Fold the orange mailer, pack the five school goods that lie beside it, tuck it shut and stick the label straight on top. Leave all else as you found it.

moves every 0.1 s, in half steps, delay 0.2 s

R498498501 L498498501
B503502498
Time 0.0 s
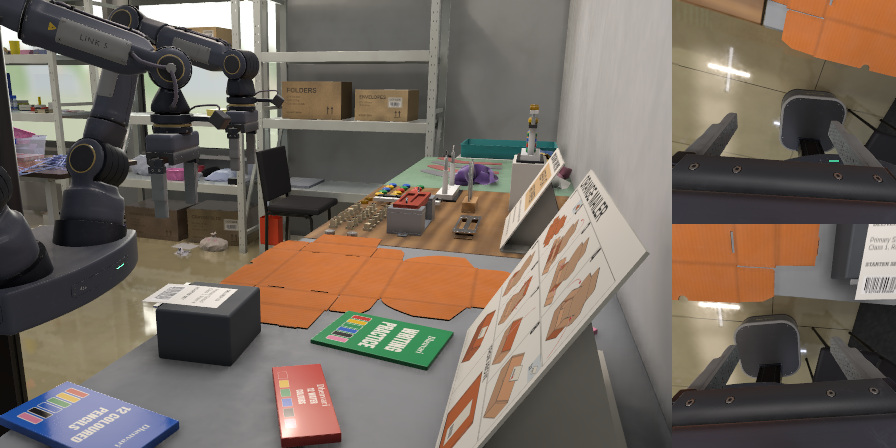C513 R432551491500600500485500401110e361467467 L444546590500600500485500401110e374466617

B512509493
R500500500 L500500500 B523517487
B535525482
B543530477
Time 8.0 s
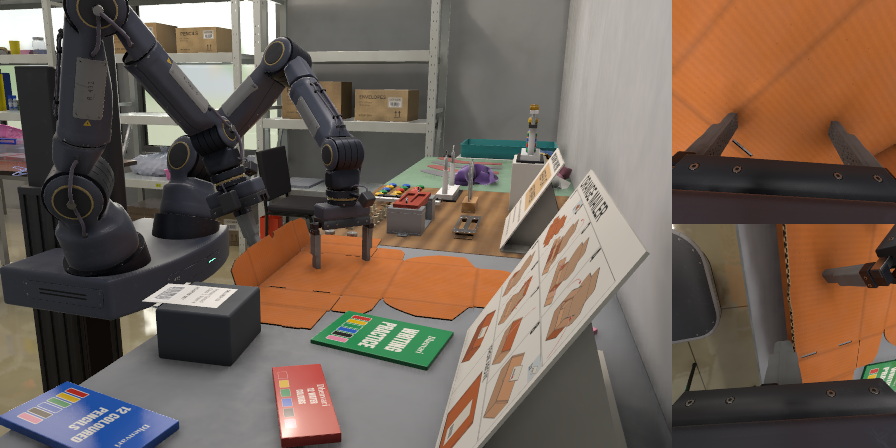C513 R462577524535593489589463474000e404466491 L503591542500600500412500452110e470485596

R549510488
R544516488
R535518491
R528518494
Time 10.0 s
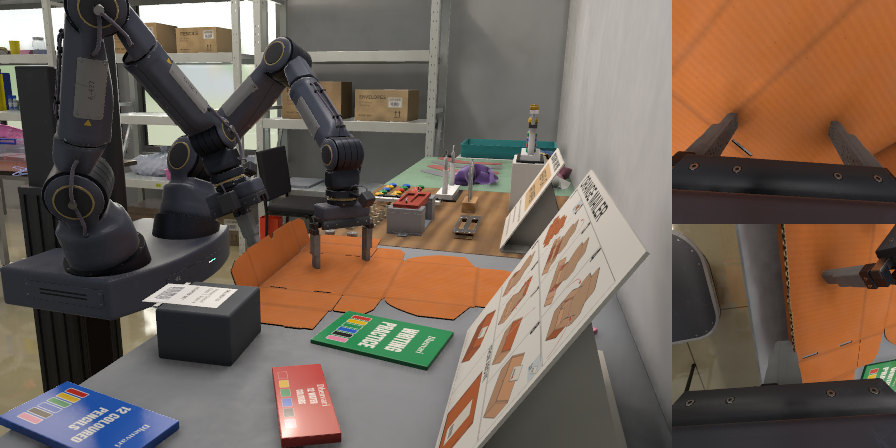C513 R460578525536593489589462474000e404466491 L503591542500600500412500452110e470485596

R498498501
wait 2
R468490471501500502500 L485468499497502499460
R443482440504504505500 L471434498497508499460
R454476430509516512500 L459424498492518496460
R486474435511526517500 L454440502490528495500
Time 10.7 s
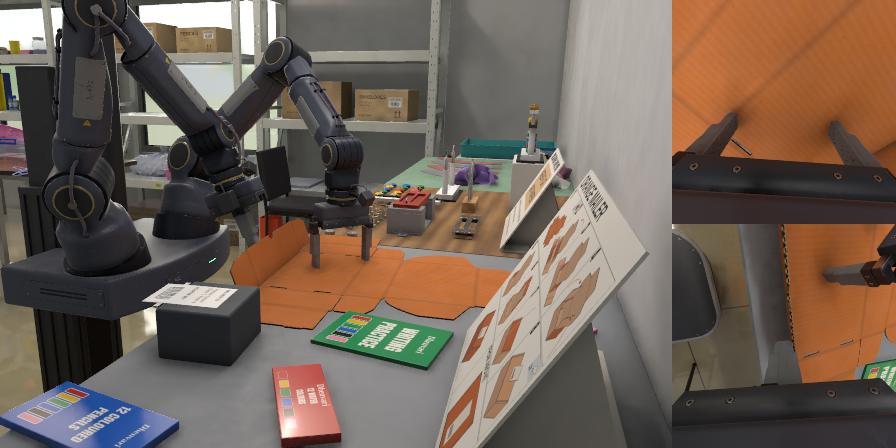C513 R458577523535593489589463474000e400466490 L502589543500600499412500452110e469484597

R505472438510530522500 L456450508488532496460
R507472438510530522500 L455450506489532498460
R507470438512532521500 L452450507489532498460
R507470440511532519500 L449454506490532495500
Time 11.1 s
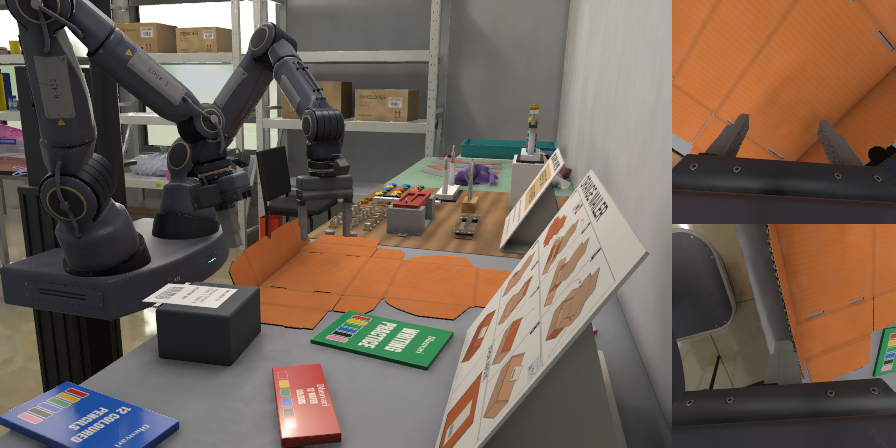C513 R453572509524597491587475458000e386465484 L493575543502600492405500469076e460476606

R511474443511532519500 L450466508494532489500
R516480447513530518500 L450482508503530484500
R527488452516530515500 L451492506507528480500
R536496459520530514500 L451498506511524479500
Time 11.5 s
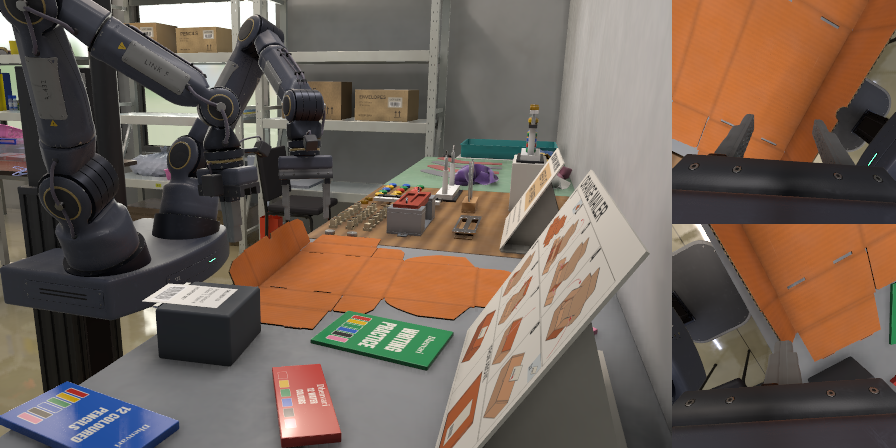C513 R455566496508600497577492437000e386466482 L483566544504599485400503492070e451471615

R546504468523528511500 L452500507511524477500
R553510471526526507500 L453504507511524477500
R555512477528526507500 L461520504509522479500
R557514476526526505500 L473540502509518484500
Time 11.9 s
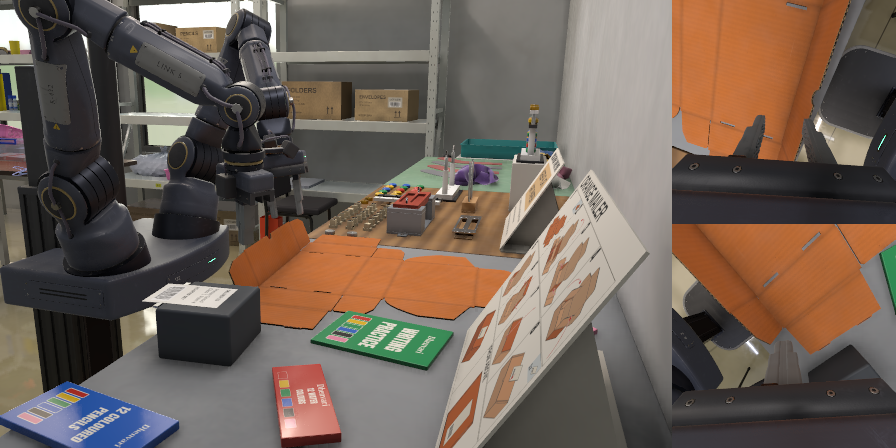C513 R463564487498599512562510422000e395469478 L473565545517598489402519512037e444467616

R559514476526528505500 L495566498505510490500
R558512478527528505500 L516578496503504497464
R560512478528526507500 L515556499500500500500
R560512478528526507500
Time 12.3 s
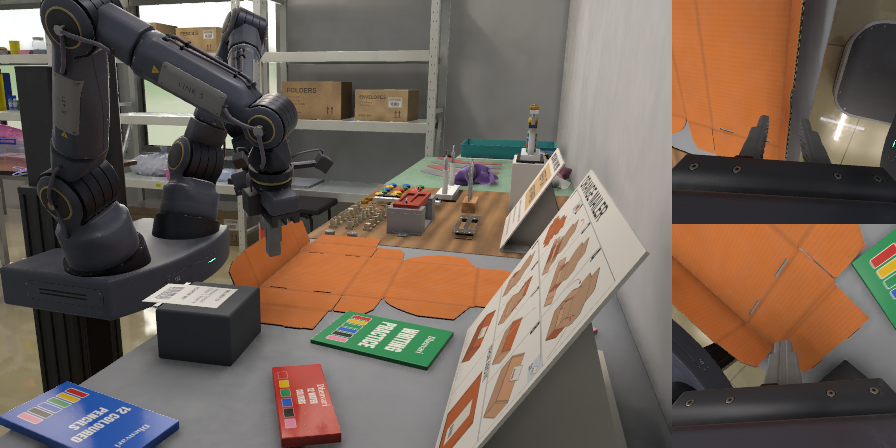C513 R475567481497595531545529416000e408475472 L468574546528596492408529525036e445467610

R558512478526526505500
R560510478526528505500
R562510477527526505500 L498500501
R561512475527526505500
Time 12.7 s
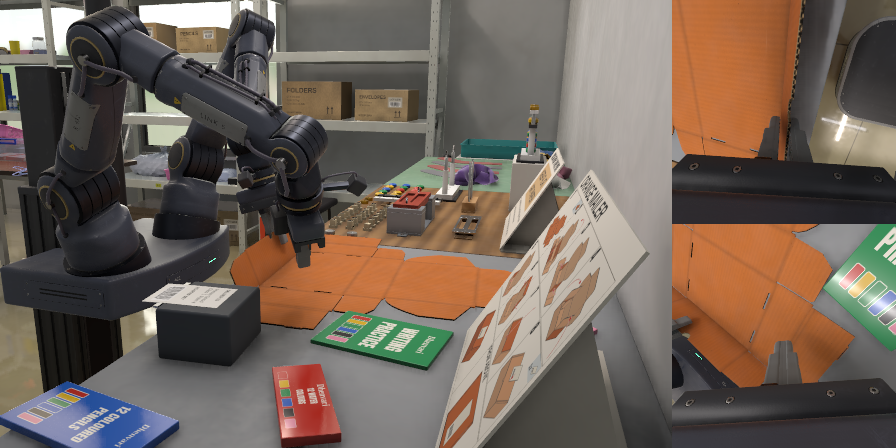C513 R488570476501586550526548417000e419486465 L470581545528596492408529525004e449469605

R561512475528528507500
R562510477528528507500
R562510477527526505500
R563510474527528505500
